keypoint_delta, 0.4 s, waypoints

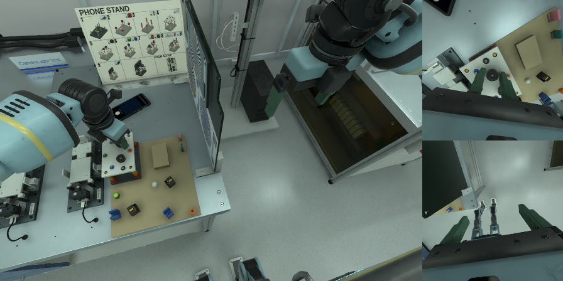R 188 307 267, 0 100 0, 95 0 30, 110. L -266 549 300, 1 100 2, 88 0 -48, 32. Base. Camera 655, 3 87 50, 100 -4 0

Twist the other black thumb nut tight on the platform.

R500500500 L501499501499500546496501455 B500500500
